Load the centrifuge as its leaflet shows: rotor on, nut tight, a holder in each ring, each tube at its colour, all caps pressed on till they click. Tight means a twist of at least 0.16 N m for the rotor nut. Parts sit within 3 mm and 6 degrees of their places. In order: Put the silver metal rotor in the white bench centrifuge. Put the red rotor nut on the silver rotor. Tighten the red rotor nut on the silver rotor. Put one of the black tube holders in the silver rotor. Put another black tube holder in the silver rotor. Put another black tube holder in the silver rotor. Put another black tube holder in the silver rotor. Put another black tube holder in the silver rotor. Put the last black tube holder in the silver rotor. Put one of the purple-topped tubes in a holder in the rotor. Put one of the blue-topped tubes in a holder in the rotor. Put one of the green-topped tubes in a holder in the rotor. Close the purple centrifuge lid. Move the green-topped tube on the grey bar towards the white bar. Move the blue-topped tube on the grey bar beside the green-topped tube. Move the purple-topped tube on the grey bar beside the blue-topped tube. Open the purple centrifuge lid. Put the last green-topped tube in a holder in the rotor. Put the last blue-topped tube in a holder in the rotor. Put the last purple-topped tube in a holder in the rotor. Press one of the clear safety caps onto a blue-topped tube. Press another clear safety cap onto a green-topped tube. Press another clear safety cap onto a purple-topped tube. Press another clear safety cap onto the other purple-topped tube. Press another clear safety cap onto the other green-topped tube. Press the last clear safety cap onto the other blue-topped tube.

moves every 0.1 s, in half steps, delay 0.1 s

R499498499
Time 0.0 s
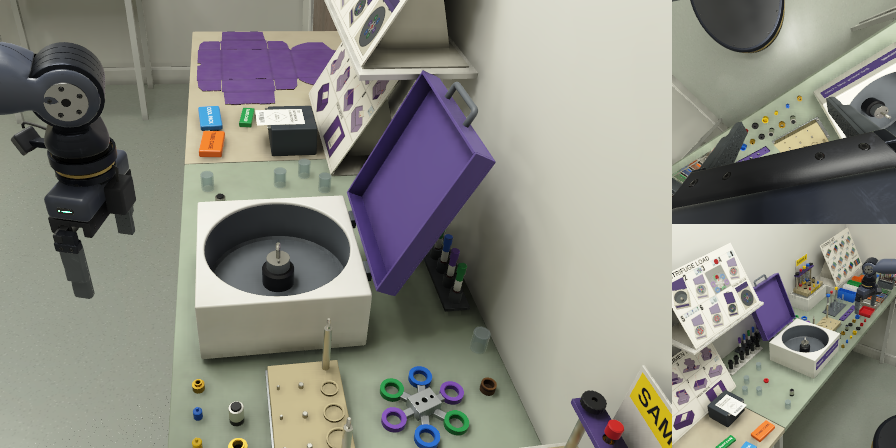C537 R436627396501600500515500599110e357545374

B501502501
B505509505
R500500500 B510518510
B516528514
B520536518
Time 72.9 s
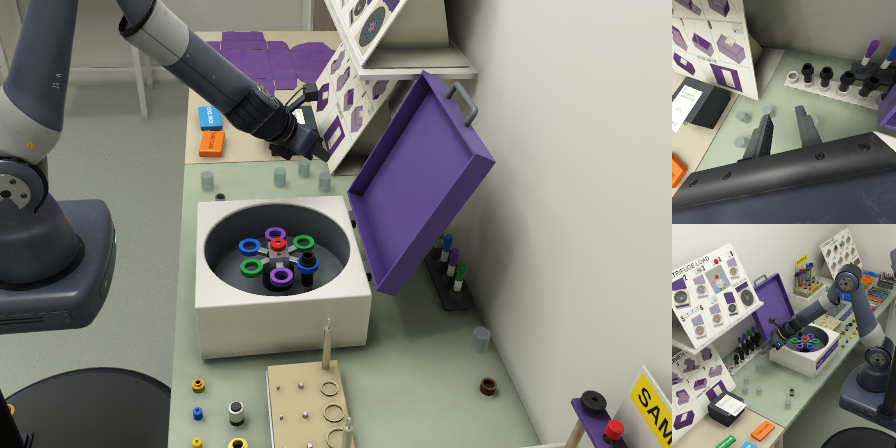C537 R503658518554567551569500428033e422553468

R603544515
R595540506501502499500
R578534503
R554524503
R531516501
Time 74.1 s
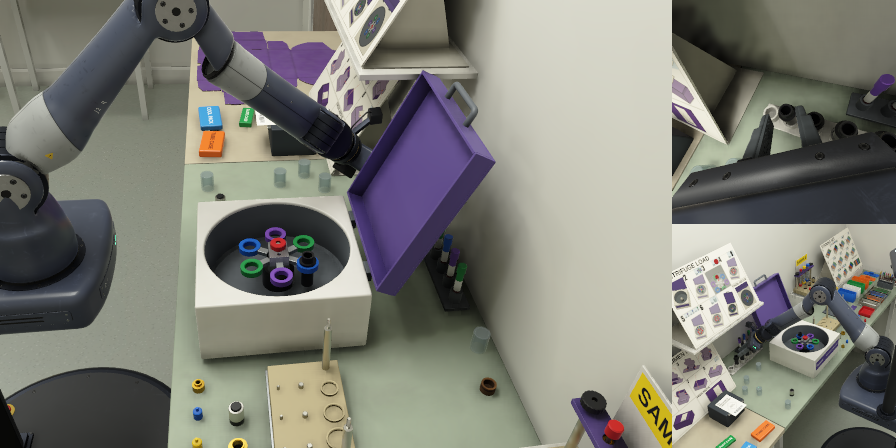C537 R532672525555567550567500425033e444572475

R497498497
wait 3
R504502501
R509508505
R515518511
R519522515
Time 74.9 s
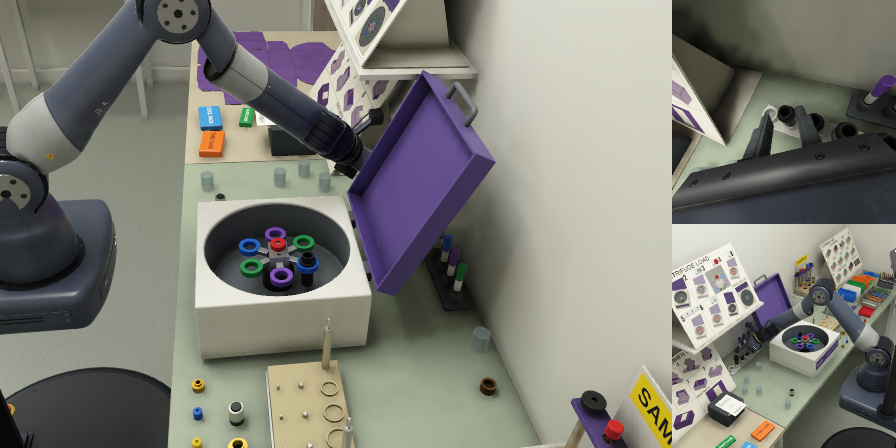C537 R533673525555567550567500426033e445573476

R515518513
R509508508
R503502503
hold
R499498499
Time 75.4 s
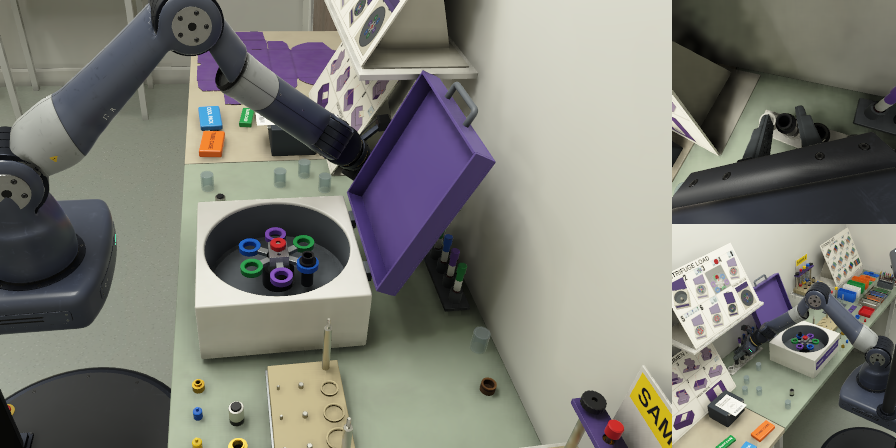C537 R537677528555567550567501425033e448578478

hold
R499498499500500500482
hold
hold
hold
hold
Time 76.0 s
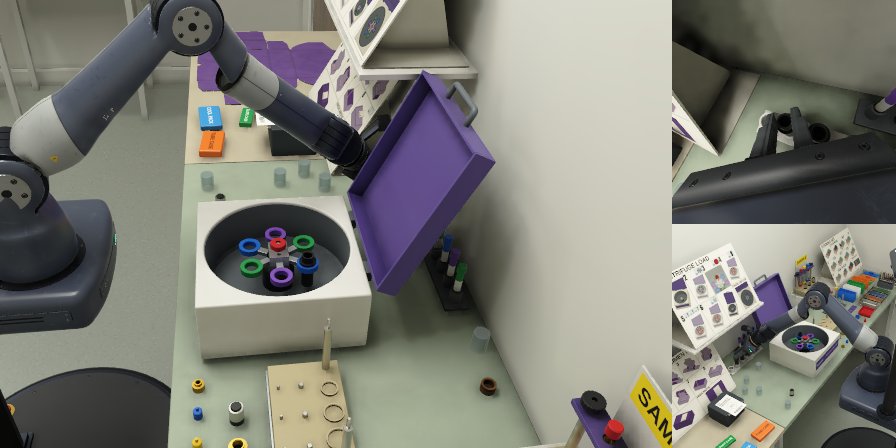C537 R537677528555567550567500426020e448578478

R499498499500500500493
R499498499500500500504
hold
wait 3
R499482499
R497466497
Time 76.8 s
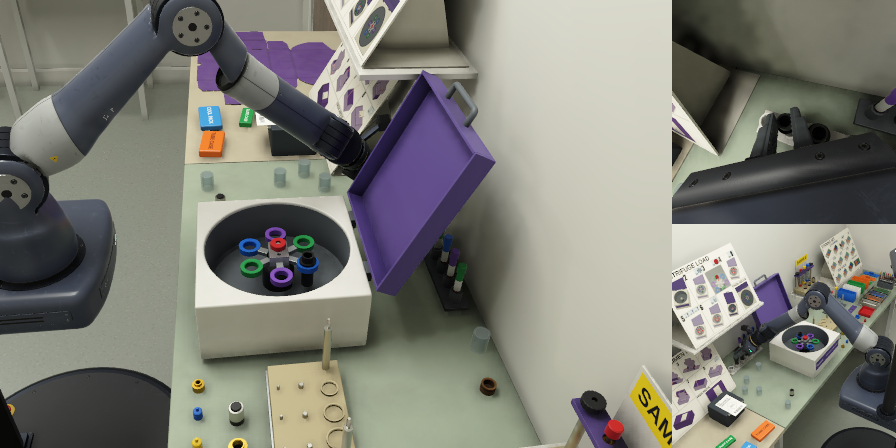C537 R537677528555567550567500425020e448578478

R488454495
R476450491
R448454483
R418462471500498500500
R399468465500496500500
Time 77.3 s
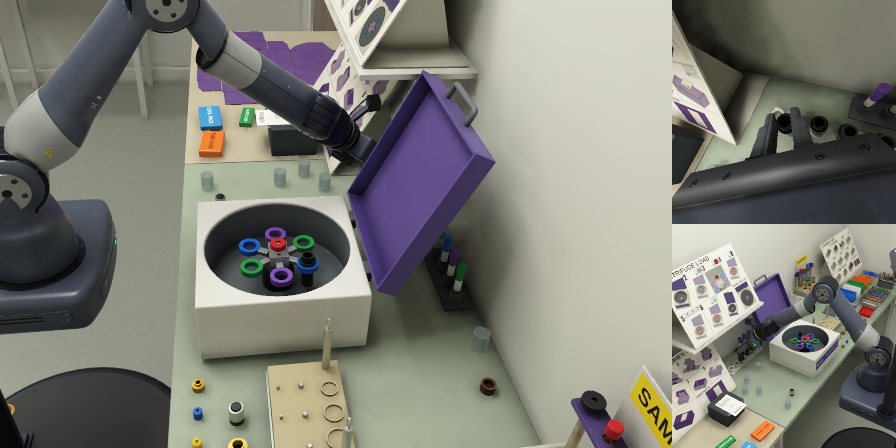C537 R529665526555567550567500426020e441569475

R391470460500494500500
R394466452500492500500
R403458444500492500500
R423448430499492501500
R448438417499490501500
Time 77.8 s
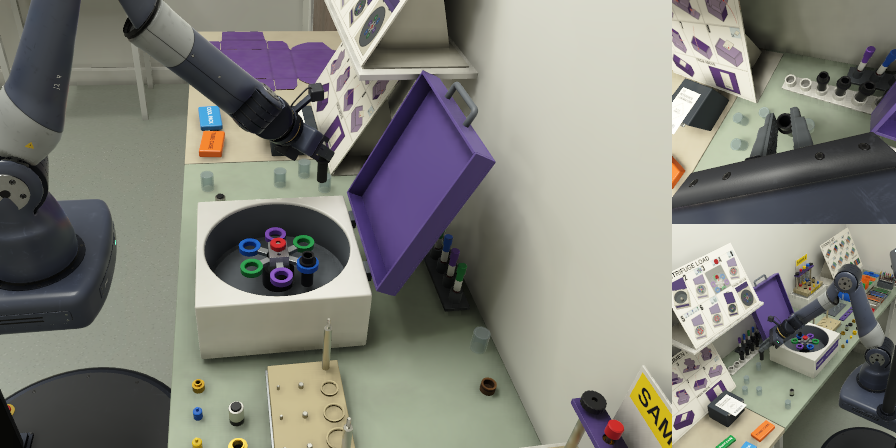C537 R502655513553567553571500429020e421552466

R479432410500490500500
R501430407500492500500
R511436402499492501500
R512442395499492501500
R505458394500494500500
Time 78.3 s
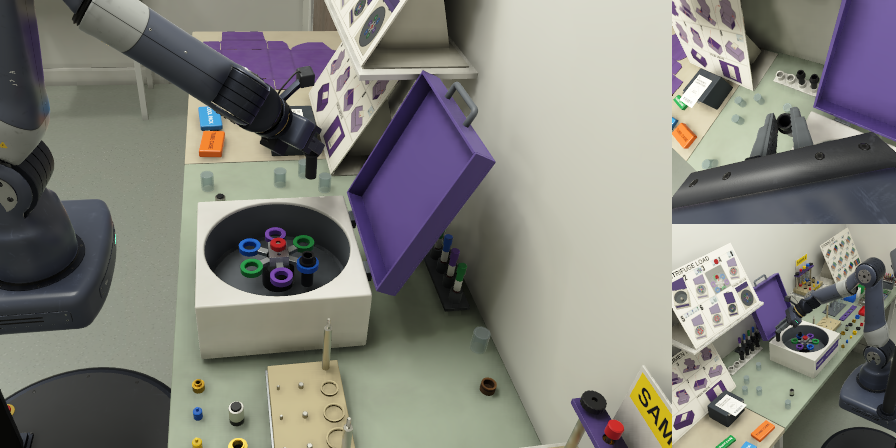C537 R499637488548567557577500436020e405545454

R495476393500496500500
R490510407
R488542427
R491566454
R495574473500500500500
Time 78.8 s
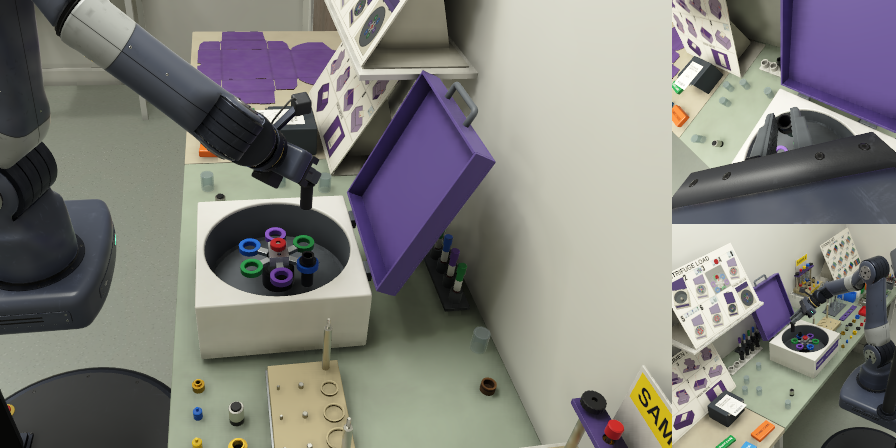C537 R497639464546567558578500438020e405545446

R498558487
R498536496
R499516499
hold
hold
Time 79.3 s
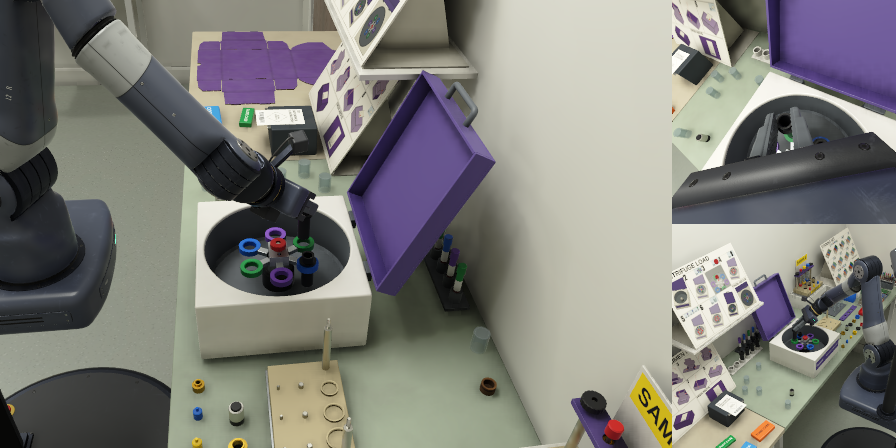C537 R496650461546567558578500438020e414548443

hold
hold
hold
R500500503
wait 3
R499504499
R497508497
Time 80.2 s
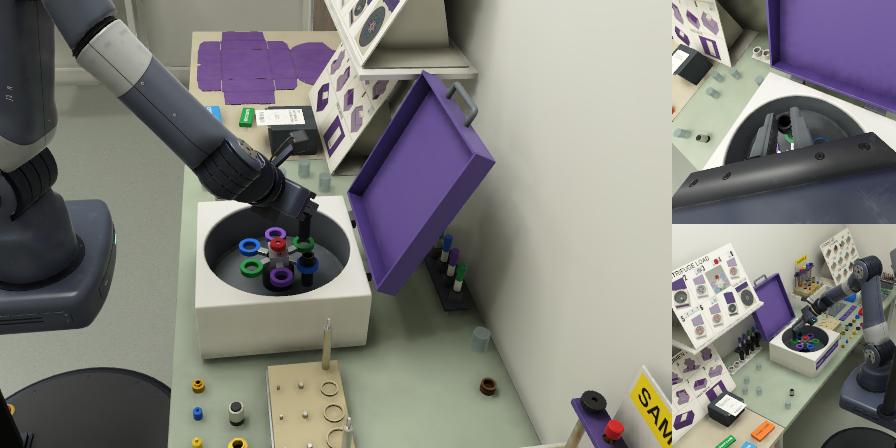C537 R496650462546567558578500438020e414549443

R497510497
R499512499
R499514499
R499512499
hold
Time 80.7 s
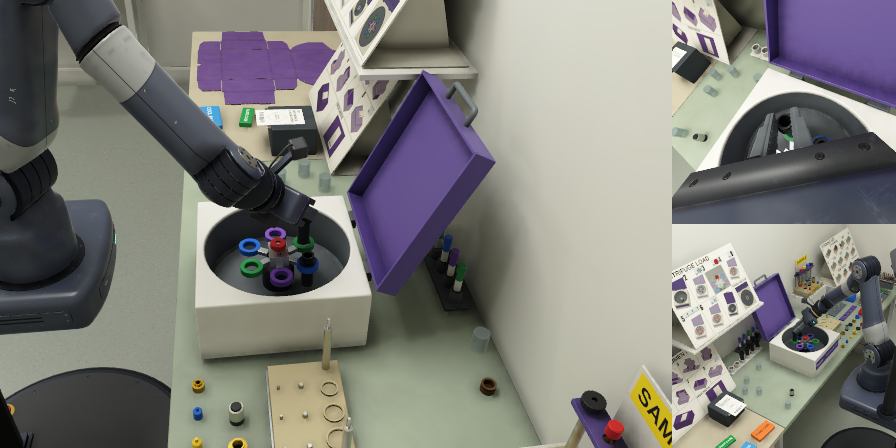C537 R496654462546567558578500438020e416550442

hold
hold
R500516500
R500534500
R499540501
R497538500
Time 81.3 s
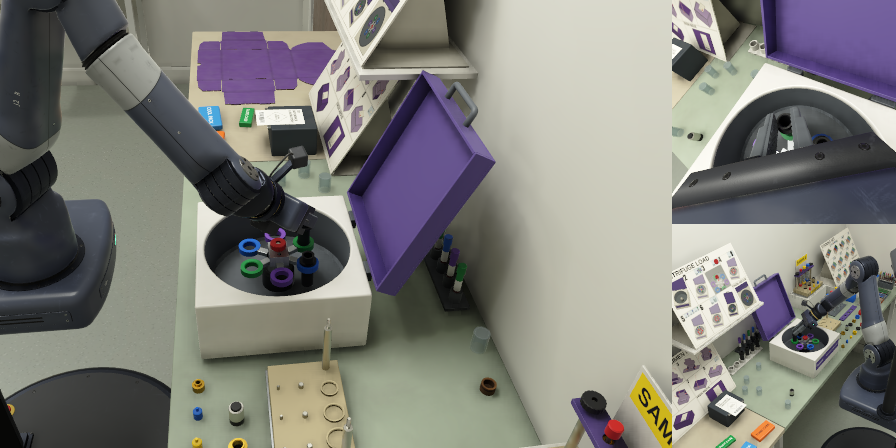C537 R496658461546567558578500438020e420551441

R499528499
R500518500
R500508500
R499504499500500500510
R499500499500500500508
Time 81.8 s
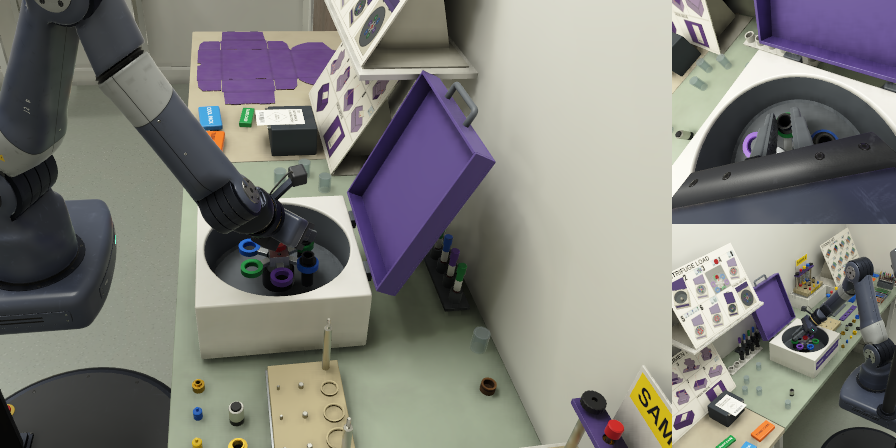C537 R496665462546567558578500438020e425554440

hold
hold
hold
hold
R488488492499494501500
R475474488493488505504
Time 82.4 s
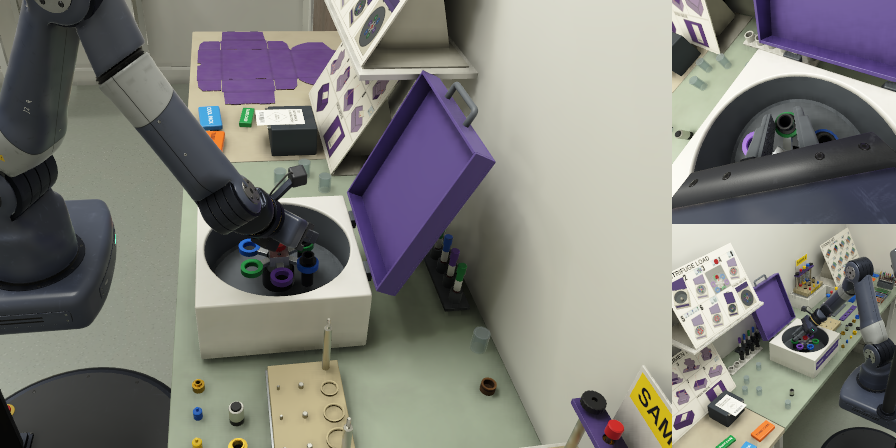C537 R496665461545567558579500438028e425554440

R458456502486474509500
R442448523478462512500
R441456541472456513500
R453466557469452513500
R476482568468450511500
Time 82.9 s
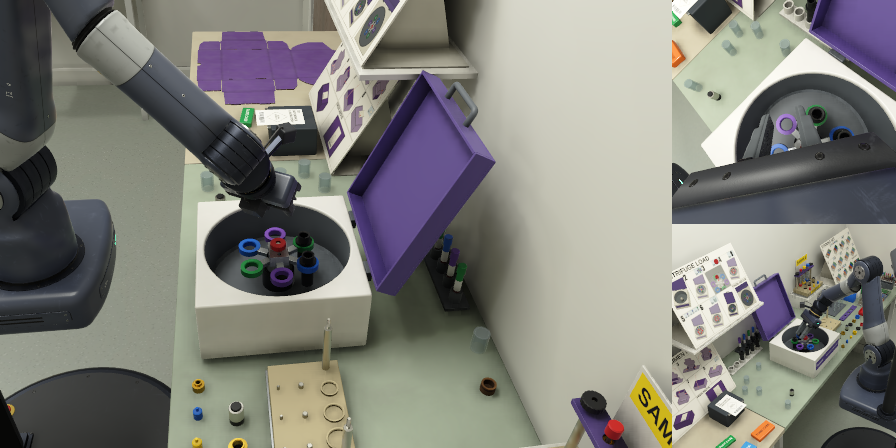C537 R483654467521581555594499465032e412548445

R496492570466450507500
R510502566468450503500
R518506563467450500500
R523510561469452496500
R525512558469452493500
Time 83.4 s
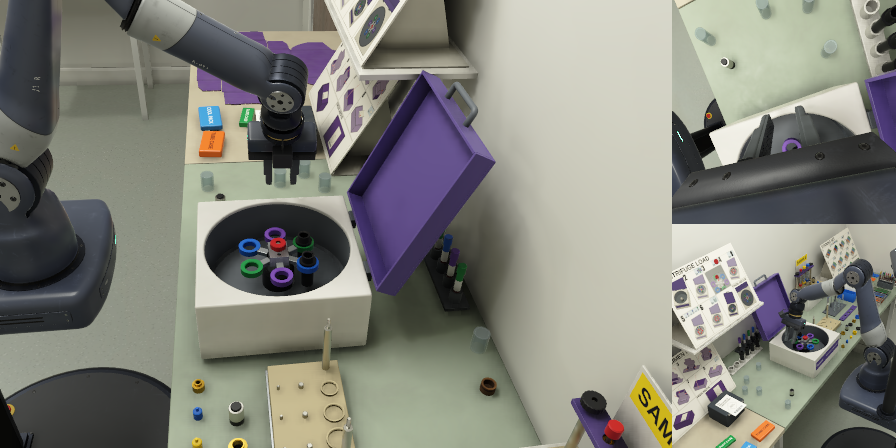C537 R485653486496596529599500513032e416549457

R527512554470452491500
R528512553471452487500
R532512551471450484500
R533514549474452481500
R538516548475452480500
